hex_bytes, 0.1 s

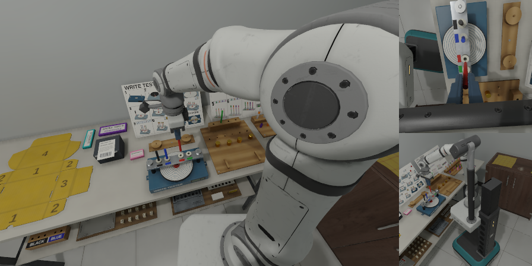R -83 436 390, 0 100 0, -27 0 96, 8. Base. Camera 1544, 0 74 68, 100 0 0

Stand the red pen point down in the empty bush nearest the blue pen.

8007F985480681F800F2C800800800
